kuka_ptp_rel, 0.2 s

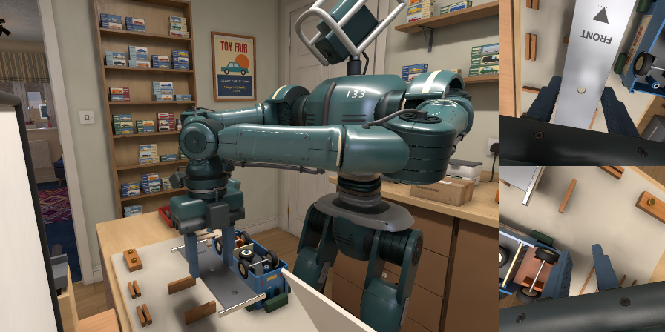R joints 85 35 -93 114 -116 85 47, 461 -113 121, 33 -5 -94, 51 -83 22, 27. L joints 82 14 -82 68 -100 94 -44, 550 60 133, 1 3 -100, -99 13 0, 52. Torso joints 450. Base. Camera 773 432 390, -63 -75 -21, -76 64 -2

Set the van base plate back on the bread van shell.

R: PTP_REL {A1 1.31, A2 1.58, A3 -0.68, A4 -8.56, A5 7.58, A6 -3.28, A7 -29.17}
L: PTP_REL {A1 -0.59, A2 0.69, A3 -0.13, A4 6.39, A5 0.11, A6 0.62, A7 5.62}
L: GRIP(11.8)
